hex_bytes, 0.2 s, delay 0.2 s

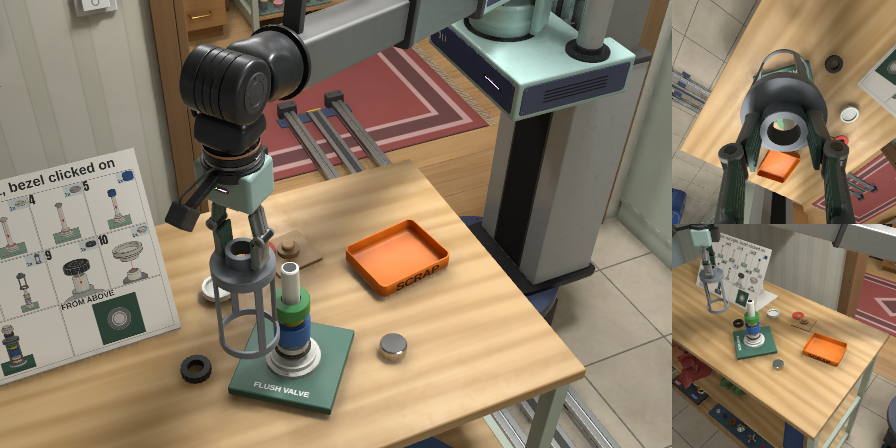R -106 671 716, 0 100 0, -88 0 47, 38. Camera 1021, 1 66 75, 100 -1 0

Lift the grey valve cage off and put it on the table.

83E800A62800800800AFC
